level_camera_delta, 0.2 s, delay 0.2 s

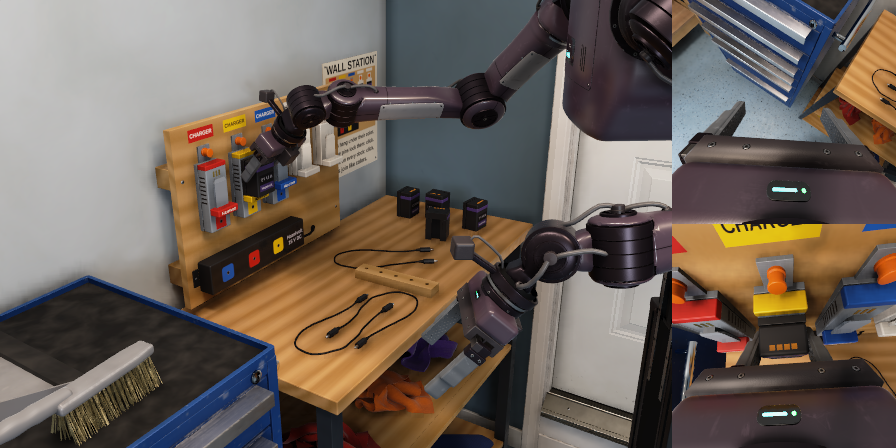R -181 430 1379, -55 74 39, 58 0 82, 56. L 115 496 746, -65 76 7, 9 -1 100, 110. Base. Camera 719, -1 37 93, 100 3 0

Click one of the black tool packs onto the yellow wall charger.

R499512502500500499490 L498501501500500500500 B500500500
